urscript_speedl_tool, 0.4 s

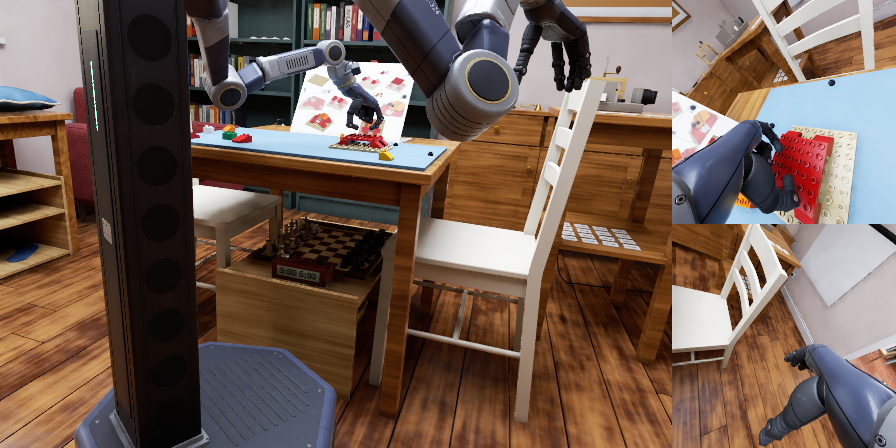R 359 -18 844, 0 100 0, 91 0 42, 96, tips 15 -12 123, 21 106 124, 4 106 125, -13 107 122, -28 104 102. L 88 134 1363, 0 100 1, -89 0 -45, 22, tips 17 -21 107, 18 -72 108, 6 -44 63, -10 -43 56, -22 -42 51. Base. Camera 912, 2 30 96, 100 -5 0

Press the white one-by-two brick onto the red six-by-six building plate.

speedl(in_tool([0.000, 0.000, 0.000, 0.00, 0.00, 0.00]), a=5) # right
rq_move(0) # right
set_thumb([0.000, 0.000, 0.000]) # right
set_index([0.000, 0.000, 0.000]) # right
set_middle([0.000, 0.000, 0.000]) # right
set_ring([0.000, 0.000, 0.000]) # right
set_little([0.000, 0.000, 0.000]) # right
speedl(in_tool([0.001, 0.002, -0.038, 0.00, 0.00, 0.00]), a=5) # left
rq_move(193) # left
set_thumb([0.002, -0.001, -0.002]) # left
set_index([0.000, 0.001, -0.002]) # left
set_middle([0.000, 0.001, 0.020]) # left
set_ring([0.000, 0.001, 0.015]) # left
set_little([0.003, 0.006, 0.013]) # left
set_base([0.000, 0.000, 0.000])
